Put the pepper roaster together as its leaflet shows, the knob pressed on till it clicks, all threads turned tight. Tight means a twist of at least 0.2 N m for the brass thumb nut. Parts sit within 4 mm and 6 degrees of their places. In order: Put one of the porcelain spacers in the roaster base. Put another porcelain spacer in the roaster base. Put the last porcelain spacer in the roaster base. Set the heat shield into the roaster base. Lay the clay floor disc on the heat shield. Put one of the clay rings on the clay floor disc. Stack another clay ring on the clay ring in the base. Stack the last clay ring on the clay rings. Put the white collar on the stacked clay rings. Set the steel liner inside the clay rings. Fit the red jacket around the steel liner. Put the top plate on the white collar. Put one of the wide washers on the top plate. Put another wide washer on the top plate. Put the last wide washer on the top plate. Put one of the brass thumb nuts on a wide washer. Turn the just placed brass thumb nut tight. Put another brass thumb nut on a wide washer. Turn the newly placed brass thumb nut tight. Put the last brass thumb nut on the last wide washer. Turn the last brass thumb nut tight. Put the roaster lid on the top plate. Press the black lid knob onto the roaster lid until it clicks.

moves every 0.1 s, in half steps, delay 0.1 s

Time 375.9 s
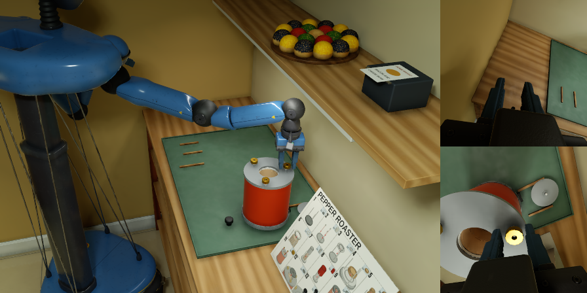C533 R560732576501600501599499512035e486692601 L395711755580555526539487409028e332753716

R500498500500390500500
R500498500499398498500
R498500501499438498500
R498500501500478500500
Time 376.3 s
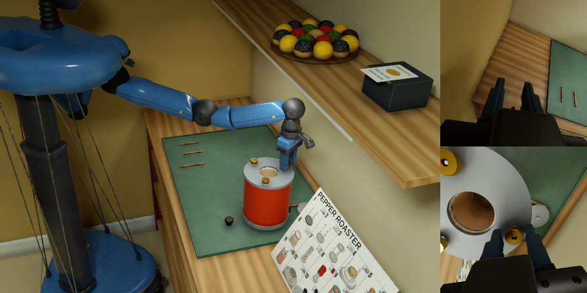C533 R560732576500600501559499580035e486692601 L395711755580555526539487409028e332753716

hold
hold
hold
hold
R499500498500548500500
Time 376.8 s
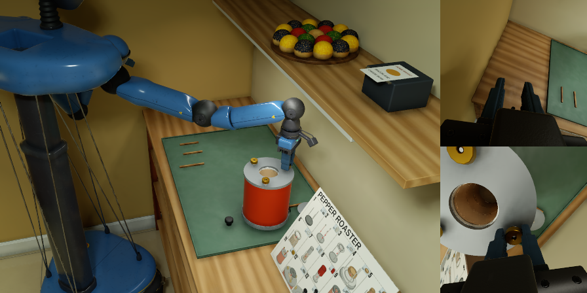C533 R560732576501600501551499586025e486692601 L395711755580555526539487409028e332753716

R499500498500594500500
R499500498501608502500
R499500498501608502500
R499500498501610502500
